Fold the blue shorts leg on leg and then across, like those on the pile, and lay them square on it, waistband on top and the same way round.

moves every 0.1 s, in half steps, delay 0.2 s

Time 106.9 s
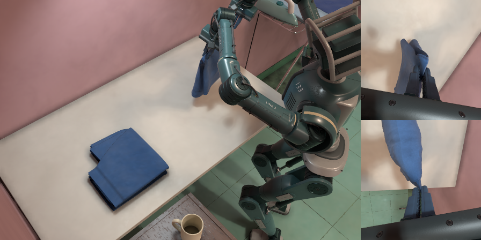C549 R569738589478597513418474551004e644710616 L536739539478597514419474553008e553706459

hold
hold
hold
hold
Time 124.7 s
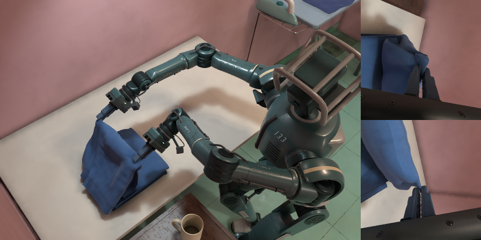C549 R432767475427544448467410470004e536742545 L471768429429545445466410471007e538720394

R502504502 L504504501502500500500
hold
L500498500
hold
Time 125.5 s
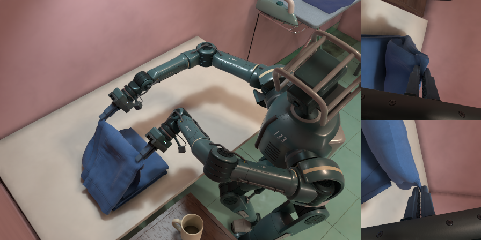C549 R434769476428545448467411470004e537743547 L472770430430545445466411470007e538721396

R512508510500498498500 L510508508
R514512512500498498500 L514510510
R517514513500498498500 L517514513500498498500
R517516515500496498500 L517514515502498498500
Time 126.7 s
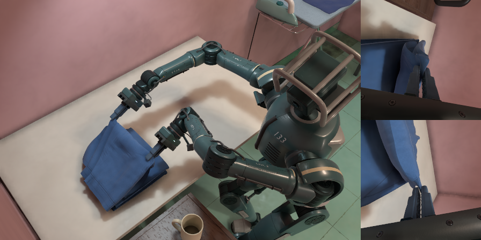C549 R443778485433548443465412467004e544748555 L481778438432548444463412469007e538725401

R515522514502498498500 L515520514502498498500
R515522514502498498500 L517520513502498498500
R516522511502498498500 L516520511502500498500
R514522512501498496500 L514520510502500498500
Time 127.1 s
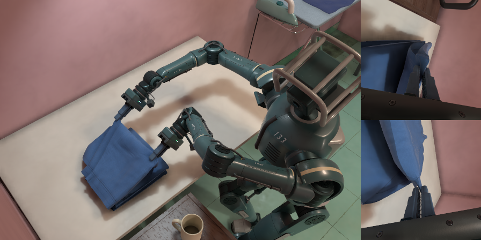C549 R447782487435550443463413466004e546749558 L484783441434550444462413467007e538727404

R514522512 L514522512502498498500
R512524512502498498500 L512524512501498496500
R514526512502498498500 L512524512
R512524512501500496500 L512524510504500497500
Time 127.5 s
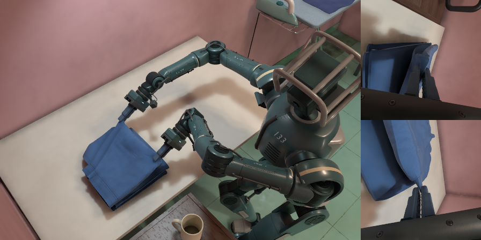C549 R450787490437552442462414465004e549751560 L487788443435552444461414466007e538730406

R512524510503500495500e505494505 L512524510504500497500
R512524508504500497500 L512522508504500497500
R510522508504500497500 L510522508504500497500
R510522508 L509520506
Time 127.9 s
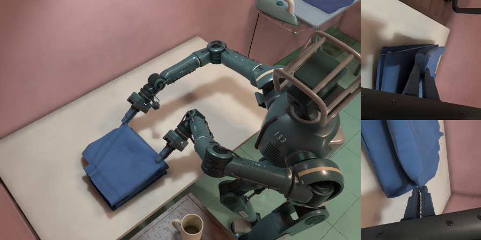C549 R452793492439555443460416463004e550751561 L490793445436554445459416464007e537734408

R507518507502500498500 L507518505502500498500
R505514505 L505514505
R503512504502500498500 L503510504502500498500e501500506
R502508502 L502506502
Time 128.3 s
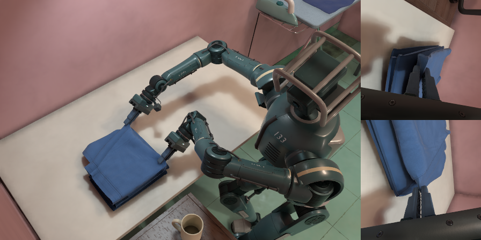C549 R454797494439556444459417462004e551752562 L491797447437556446458417463007e537737408

hold
hold
L500502500
hold
L500500500
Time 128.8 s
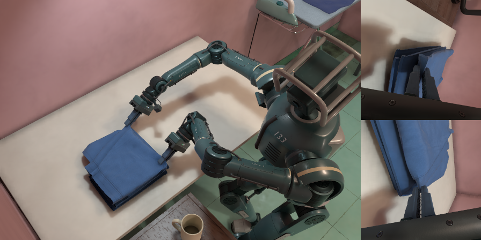C549 R454799494440557444458418461004e551752562 L492798447438557446457418463007e538737409

hold
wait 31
R500500502498500502500 L500500502498500500500
R500502502497500505500 L502500502496500503500
R502502502495500507500 L502500502495500507500
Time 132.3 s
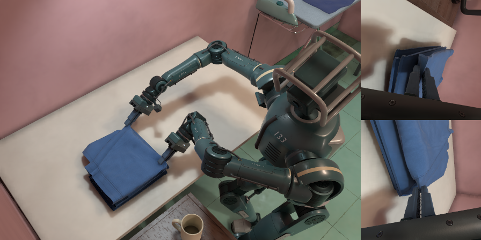C549 R454798494440557444458418461004e551752562 L491798447438557446457418463007e538737409

R504502501493500507500 L503502504494500509500
R505502503491500508500 L505502503492500510500
R505502503490500510500 L505500503492500510500
R503502504492500510500 L503500504494500509500
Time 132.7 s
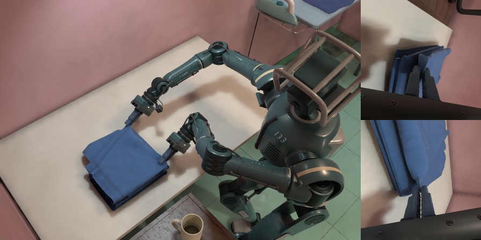C549 R455799494437551442462414465004e553754563 L492799447435551444461414467007e538738411

R503502504493500507500 L502502502493500507500
R500500502495500507500 L502502502495500505500
R500500502497500505500 L502502502497500505500
hold
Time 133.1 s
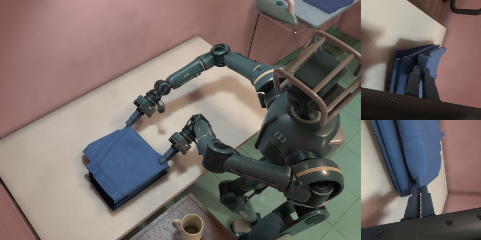C549 R455799495434544439468410471004e556758564 L493799448432544441467410471007e539739415

hold
hold
R500498500500500500518 L500496500500500500519
R500496500
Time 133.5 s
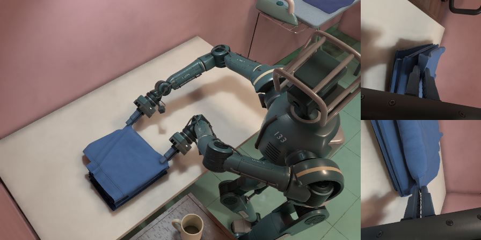C549 R455799495433542438469409472004e557759564 L493799448431542441468409472007e539740416

R502496500
L502498502
R505500503 L505498505
R512500510502500498500 L512498510502500498500
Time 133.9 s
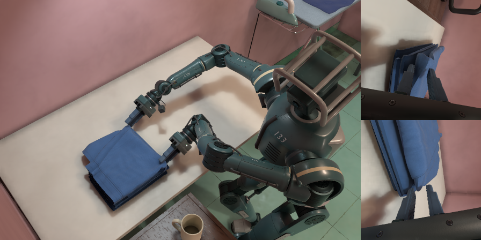C549 R456799495433542438469409472022e557759565 L493799448431542441468409472026e539739416

R519496515503500495500 L519496517503500495500
R522490518505500495500 L524492520505500495500
R522486518508500490500 L526488522508500490500
R522484518514500485500 L524484520513500483500
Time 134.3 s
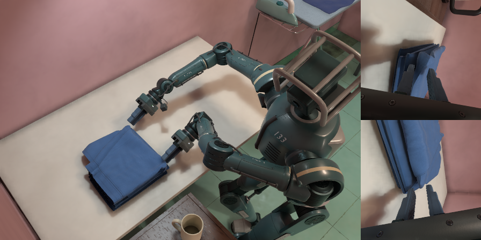C549 R459798497434545439467410470022e559757566 L496798451432545442466410471026e540739416

R519480513517500483500 L519480517515500481500
R512476512517500481500 L514476512515500481500
R508474509517500481500 L510474508515500481500e494478479
R505474505517500481500 L505474505515500483500e495474474
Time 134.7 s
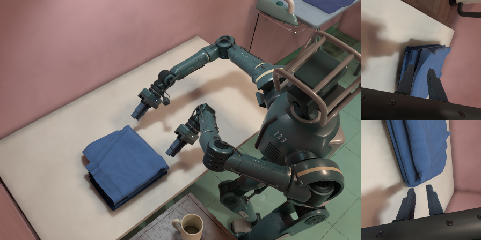C549 R463794501440558445458418461022e561750569 L501794455438558447456418462026e539737415

R504470501515500483500 L505470503517500483500e495478470
R502466502515500483500 L504468501517500481500
R502464502517500481500 L502464502515500481500
R502464502517500481500 L500464502515500481500
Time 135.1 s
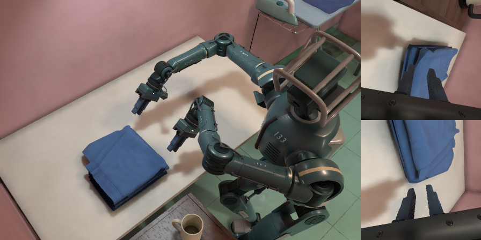C549 R464788502449572453447430452022e558746567 L502787456447572455446431453026e538732409

R500464500517500483500 L500466502515500481500e500476476
R500466500517500483500 L500466500515498481500e502466479
R500468500517500483500 L500468500515498481500e502474479
R500468500515500481500 L498468500517500483500
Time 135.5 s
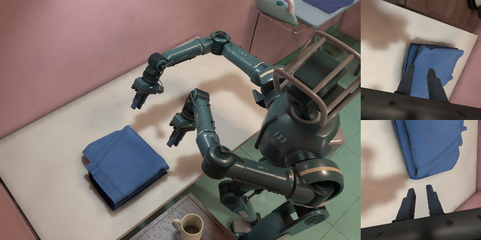C549 R464780503459584463439445443022e552740563 L503780456458584464436445446026e537728403

R500468500515500481500 L500468500517500483500
R500468500517500483500 L500468500515500481500
R500472500516500485500 L500472500511500484500
R500476500512500488500e478472469 L500476500510500488500
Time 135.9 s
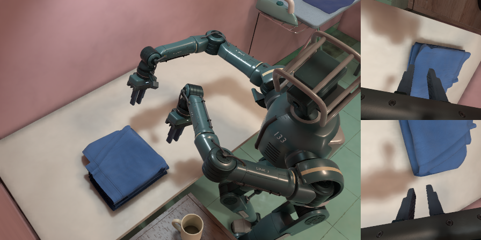C549 R464773503472592474432461438022e545734556 L503772456471592475430462440026e537724398

R500482500508500490500 L500482500508500490500
R500488500505500493500 L500490500505500493500
R500494500 L500496500
hold
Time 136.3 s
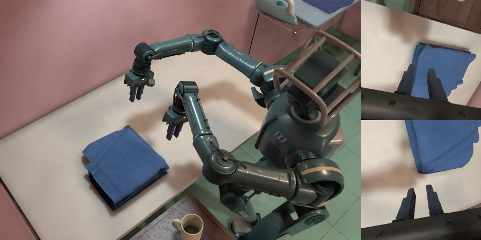C549 R464768503480596481429473435022e540729550 L503767456479596482427473437026e537723396

hold
hold
R497500496500504500504 L503498495502500500504
R495500493498510500506 L510496488504500501511
R490500488494518499500 L515492481507500503500
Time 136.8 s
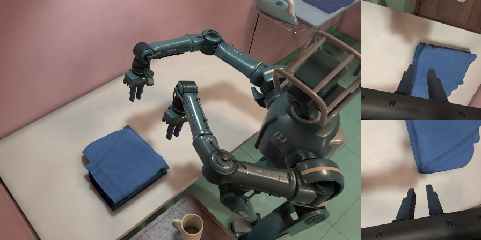C549 R465767503481596482429474435022e540728549 L503767456480596483427473437026e537723396

R489502482491522497500 L518492476507502503508
R486502476491526497500 L521490472507502503500
R483502473490528500504 L523490469509502504507
R482502467490528500500 L523490469509502504500
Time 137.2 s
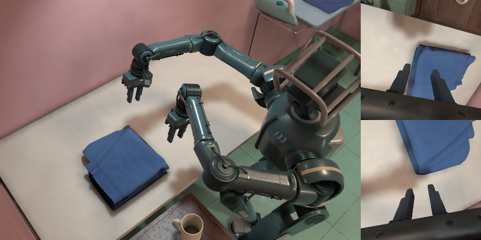C549 R463767500480596480421472445028e539729547 L505766453478597487427475437045e537723389

R481504465489530498500 L523490471509502504508
R479504461489530498500 L521492472509504503500
R479502461490528500504 L519492472509504503507
R479504461488528500500 L519494472507502503500
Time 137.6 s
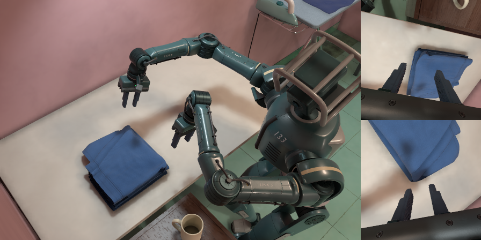C549 R459768493476595478411470466032e536729543 L511763446474596494427476436060e538723377

R479504463486526499500 L518496476507500503507
R479506461483524497500 L515494479507500503500
R480508457481524497500 L513494479506502501508
R478510455482526499500 L513496479504502501500e512496467
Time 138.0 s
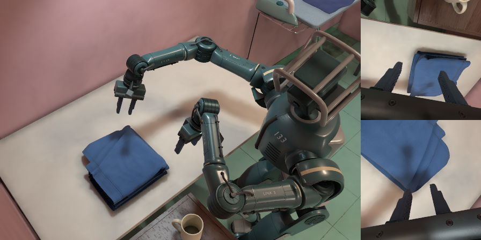C549 R454769485472593475406469488036e533730538 L515762440471596500426478436075e540724368

R477512451480526500500 L515496479504502501507
R477512449479524498500 L515494479504500501500
R477512449481522497500 L513496479506500501508
R477514449482524499500 L511496480506502501500
